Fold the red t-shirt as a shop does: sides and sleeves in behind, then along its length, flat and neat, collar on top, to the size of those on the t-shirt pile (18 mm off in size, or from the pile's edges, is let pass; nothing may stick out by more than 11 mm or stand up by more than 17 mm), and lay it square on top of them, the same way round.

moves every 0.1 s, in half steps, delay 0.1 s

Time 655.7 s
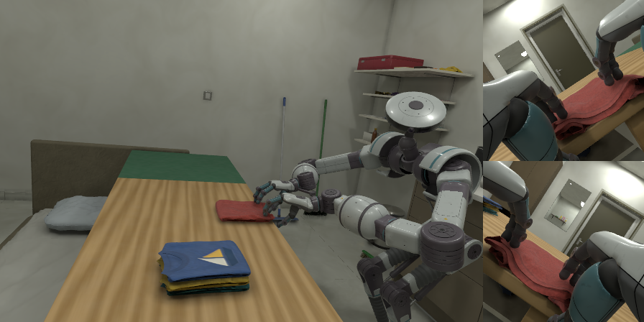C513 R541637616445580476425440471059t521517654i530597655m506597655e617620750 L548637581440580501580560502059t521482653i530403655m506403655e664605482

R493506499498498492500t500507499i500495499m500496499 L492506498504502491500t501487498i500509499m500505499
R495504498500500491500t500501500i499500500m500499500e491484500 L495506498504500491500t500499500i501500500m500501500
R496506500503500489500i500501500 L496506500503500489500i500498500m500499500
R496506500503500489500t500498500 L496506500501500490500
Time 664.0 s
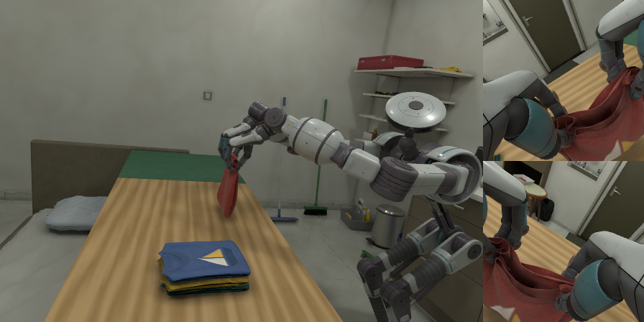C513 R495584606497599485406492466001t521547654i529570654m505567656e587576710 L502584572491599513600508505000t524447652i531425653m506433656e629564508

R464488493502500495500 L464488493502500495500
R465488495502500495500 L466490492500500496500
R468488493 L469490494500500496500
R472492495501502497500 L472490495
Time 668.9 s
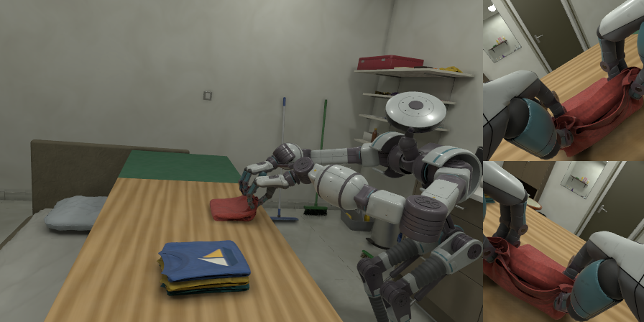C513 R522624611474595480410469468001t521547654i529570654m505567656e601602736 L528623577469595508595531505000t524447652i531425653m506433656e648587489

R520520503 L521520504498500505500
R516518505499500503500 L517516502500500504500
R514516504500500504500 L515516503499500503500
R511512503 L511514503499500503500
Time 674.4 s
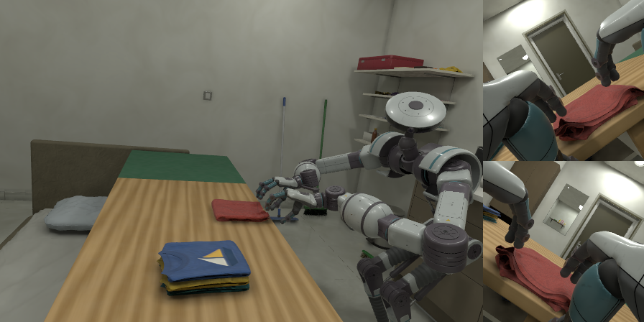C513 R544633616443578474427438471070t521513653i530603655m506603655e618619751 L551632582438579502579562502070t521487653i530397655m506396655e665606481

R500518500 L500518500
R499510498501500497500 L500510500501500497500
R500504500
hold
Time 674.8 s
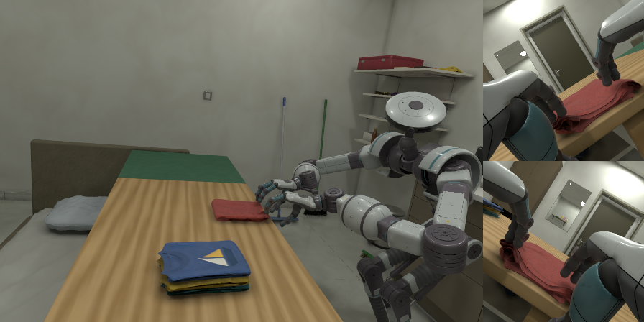C513 R544636616446580475425440471070t521513653i530603655m506603655e618620751 L551636581440580502580560502070t521487653i530397655m506396655e666607481

hold
hold
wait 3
R497498502499500498500t500502501i500497500m500498500 L496498498t500499500
R491494505501500497500t500507500 L493494495501500497500t501492500i500505500m500503500
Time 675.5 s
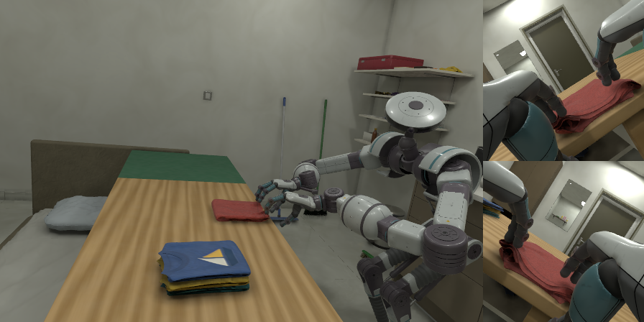C513 R544636616446580475425440471070t521513653i530603655m506603655e618620751 L551636581440580502580560502070t521487653i530397655m506396655e666607481

R488492507502500495500t500502500i500500499 L488492491500500496500t500499500i500501500m500502500
R488494507502500495500t500503500i500497500m500498500 L487492489502500495500t500495500i500503500m500502500
R486496508501500493500t500498500i500499500m500499500 L487494489502500495500t500502500i500500499
R485496506501500493500i500499500 L488496491502500495500i500500499
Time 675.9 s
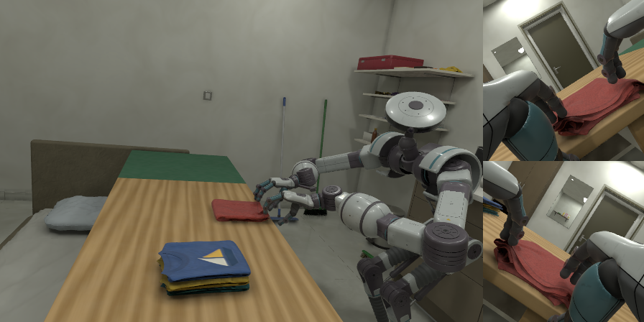C513 R542635617448582475423443471063t521517653i530600655m506601655e617618751 L549634580443582503582557502063t522483653i530400655m506399655e665605481

R485498506501500493500i500501500 L487500494501500493500i500499500e493484499
R487504505501500493500 L488506495501500493500e491486500
R489512504502500495500 L489512497501500493500e492492502
R490520503502500495500 L492518498502500492500e495500503
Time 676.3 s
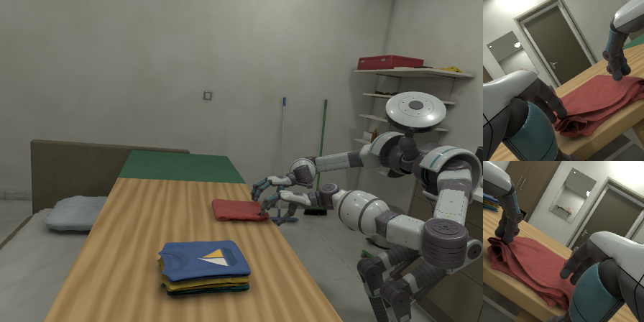C513 R539635618453585476420447470064t521515653i530600655m506601655e616616752 L546635578447584503585553503065t522485653i530399654m506399655e664602481

R492518502502500492500 L495516498502500492500e497498502
R494516501501500490500 L497514499502500492500e495498503
R495510498502500492500 L497512499502500492500e494494501
R496510498502500492500 L497512499502500492500
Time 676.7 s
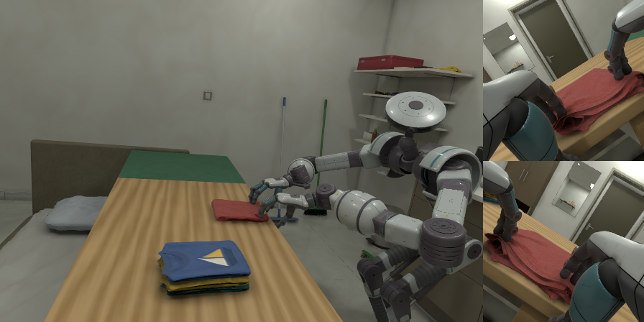C513 R538639619458588477418452470065t521515653i530600655m506601655e616615751 L546638578451587505587548503065t522485653i530399654m506399655e663602482

R497508499501500493500 L497508499501500493500
R499506498502500495500 L499506498
L500504500500500496500
L500504500501500497500
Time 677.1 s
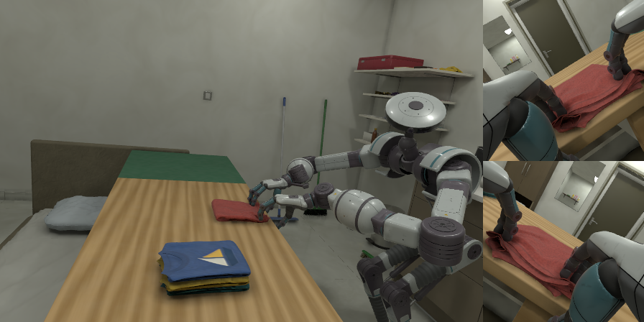C513 R538640619461590478416456469065t521515653i530600655m506601655e615615750 L546640578455589505589545504066t522485653i530399654m506399655e662601482

Li500501500
Rm499500500 Lm500501500
Lm500502500
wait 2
R499504498
hold
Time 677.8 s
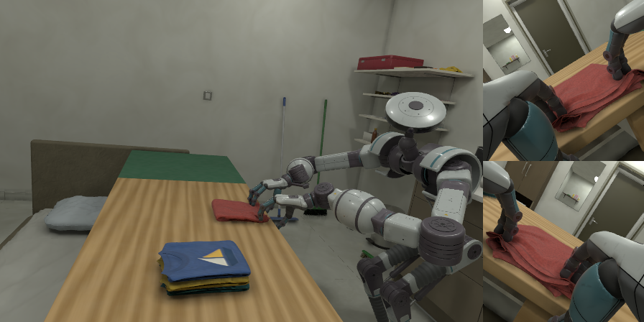C513 R538640618461590478416456469065t521515653i530600655m505601655e615615750 L546640578455589506590544504066t522485653i530399654m506399655e662601482

Ri500501500
Rm501500500
hold
R500502500t500504500i500496500m500496500e500492504 L500504500498500501500t500497500i500504500m500504500
R503502501499500503500t500505500i500495500m500495500 L505504502498500505500t500495500i500505500m500505500
R505502502498500505500t500505500i500495500m500495500 L508504502498500508500i500505500m500505500
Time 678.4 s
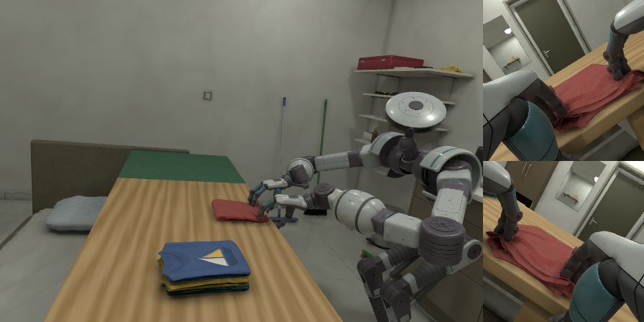C513 R538640618461589478416456469062t521517653i530600655m506599655e614615750 L546640578455589505589545504063t522484653i530400654m506400655e662601482

R510506501498498508500t500504500i500495500m500495500 L511504503499500510500t500496500i500505500m500505500
R510504501499498510500t500504500i500495500m500495500 L511504503499500510500t500496500i500505500m500506500
R510504501499500510500i500495500m500495500 L511504503498500513500t500496500i500505500m500506500
R509504500497500511500t500504500i500494500m500494500 L509504504498500513500t500496500i500505500m500506500
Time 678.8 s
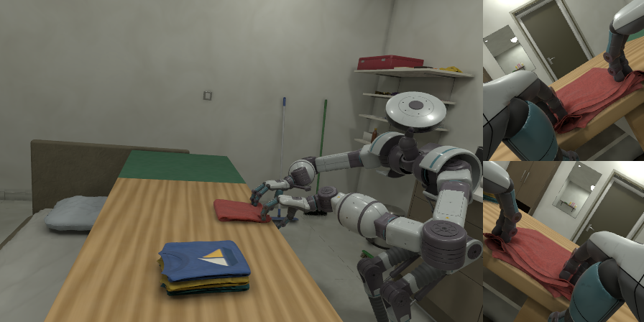C513 R539640619455586477419450469052t522522653i530595655m506595655e617616751 L547640579448585504586552503053t522478653i530405655m506405655e664604481

R509506500498500513500t500504500i500494500m500494500 L511506503497500515500t500496500i500505500m500506500
R510506501497500515500t500504500i500494500m500494500 L511504503497500515500t500496500i500505500m500506499
R513506502497500515500t500504500i500494500m500494500 L511506503496500518500t499496500i500505500m500507499
R513506502496500518500t500504500i500493499m500493499 L512506505497500520500t499496500i500506500e514524501
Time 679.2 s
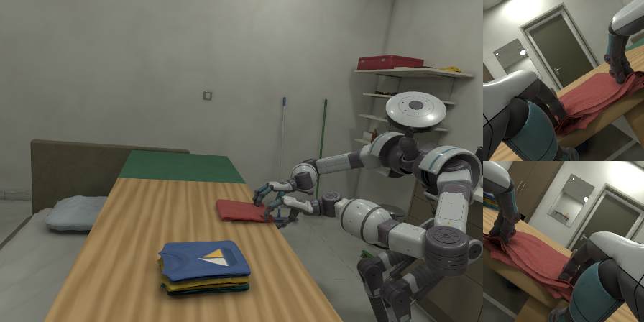C513 R541641619447581475424442470042t522527653i530590655m506589655e619620753 L549640579439580502580561502043t522474654i530410655m506411655e667608481

R513506502496500521500t500504500i500493499m500493499e520524507 L513508506497500523500t500495500i500506500m500506500
R513506502496500521500t500504500i500493500m500493499e522526506 L512504505496500521500t500495500i500506500m500505500
R513506502497500523500t500504500m500494500e524528505 L509504504495500516500t500495500i500507500m500506500
R512506500495500524500t500504500i500494500m500494500e527534503 L509502504495500516500t500495499i500507499m500506499
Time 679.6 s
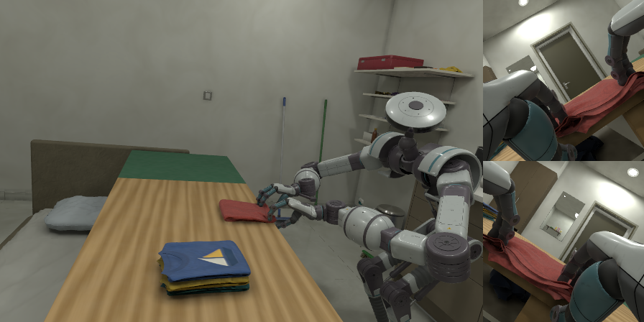C513 R543641619436572473433431472031t522531653i529584655m506582655e624625754 L551640580429570500570571500031t521468654i530416655m506417655e670613481

R512508500494500526500t499505500i500492500m500494500e529536502 L511504503497500523500t500495499i500508499m500506499
R510508501494500526500t499505500i500492499m500493499e528536500 L511506503496500525500t500496500i500507500m500506500
R512506500496500525500t500505500i500491499m500493499e525532500 L511506503495500524500m500505500
R510504501497500520500t500505500i500491499m500493499 L509502504497500520500t500497500i500507499m500506499
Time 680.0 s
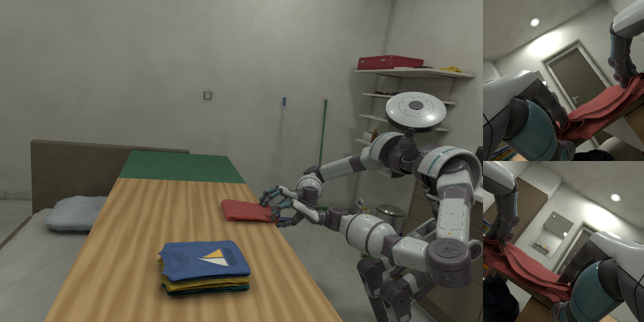C513 R545641619425559470447419475019t521537653i529578655m506576655e629631755 L553640580419559498559581498019t522462653i530422655m505423655e673618482

R507502501496500514500t500505500i500497499m500494499 L506500503499500514500t500496500i500509499m500506499
R504498502t500505500m500494499 L506496503498500508500t500495500m500506500
R503494501t500505499m500494499 L504492502t500495500i500507499m500505500
R503490501t500506500m500494500 L504492502500500500500t500495500i500508499m500506500
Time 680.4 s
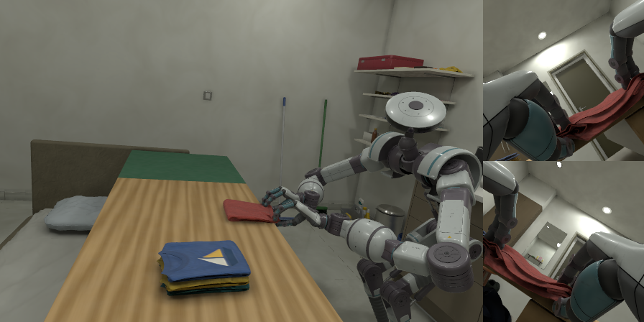C513 R546640619420552469454414477010t522542654i530576655m505570655e632635755 L554639581414551497552586496009t522458653i530429655m505429655e675622483

R502490499502502499500t500505500m500494500 L501492502501500497500t500495500m500506500
R502492499t500505500m501493499 L501492502t500494499i500507499m501507499
Rt500507499m501493499 Lt500497499i500507499m501505499
Rt500509498i500495499m501495498 Lt501484495i499512496m501507497
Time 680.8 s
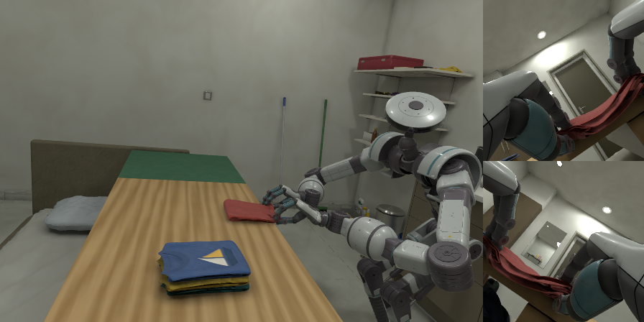C513 R547638619420552470453415476005t522545654i530576655m506566656e631634755 L554637581415552497553585496003t522457654i530433656m506434656e674621483

Rt502522492i500486496m501490495 Lt502470489i498520491m501511494
Rt503534485i500478492m501485492 Lt504461483i498525488m501514492
R500500500t504537483i499477491m501483491
Ri499479491
